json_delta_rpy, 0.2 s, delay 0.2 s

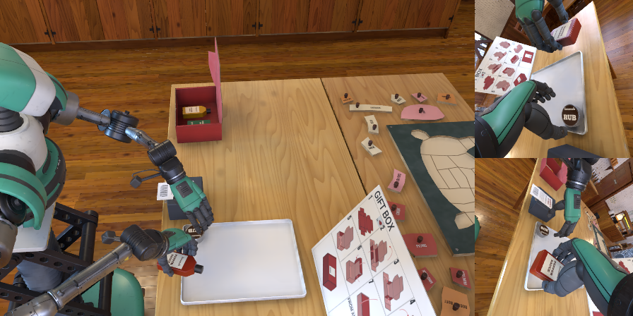R 413 -248 934, 15 -9 -98, 47 88 0, 48, tips 16 12 124, 21 75 125, 4 75 125, -12 76 122, -27 71 109. L 465 -81 892, 15 8 -99, -44 90 0, 70, tips 15 -4 125, 21 -89 125, 4 -89 126, -12 -90 121, -27 -92 108. Base. Camera 464 -944 1892, 12 74 -66, 99 -16 -1

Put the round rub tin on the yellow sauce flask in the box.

{"right": {"grip": 0.34}, "left": {"position": {"x": -0.2, "y": 1.6, "z": -31.9}}}
